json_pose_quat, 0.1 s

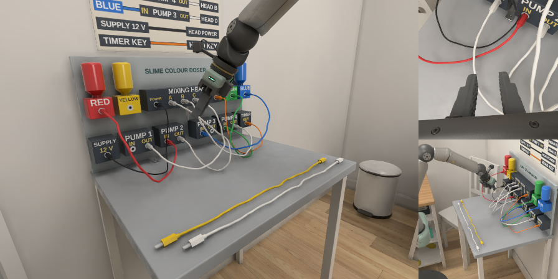R 629 77 188, 45 32 -84, 59 -81 1, 25. Camera 127 422 287, 76 -58 -28, -61 -79 -4
{"arm": {"position": [0.629, 0.077, 0.188], "rotation": [0.084, -0.911, -0.296, -0.274], "gripper": 0.025}}

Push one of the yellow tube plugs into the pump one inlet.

{"arm": {"position": [0.588, 0.110, 0.172], "rotation": [0.108, -0.885, -0.370, -0.262]}}
